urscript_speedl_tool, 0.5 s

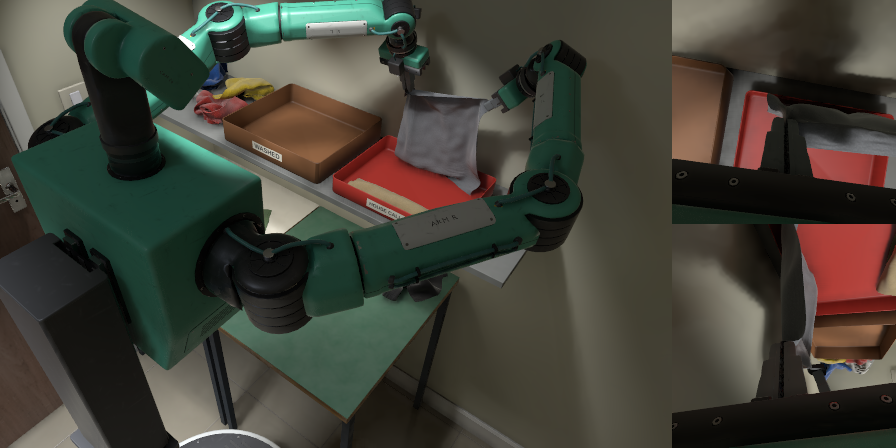R 373 541 1051, -31 73 61, -73 23 -64, 2. L 198 562 1179, 26 91 33, 80 -1 -60, 2. Base. Camera 1960, 2 66 75, 100 -3 0

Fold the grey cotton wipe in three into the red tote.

speedl(in_tool([0.043, 0.065, 0.030, -0.13, -0.02, 0.00]), a=5) # right
rq_move(254) # right
speedl(in_tool([-0.079, 0.000, 0.040, -0.02, -0.17, -0.01]), a=5) # left
rq_move(255) # left
set_base([0.000, 0.000, 0.000])
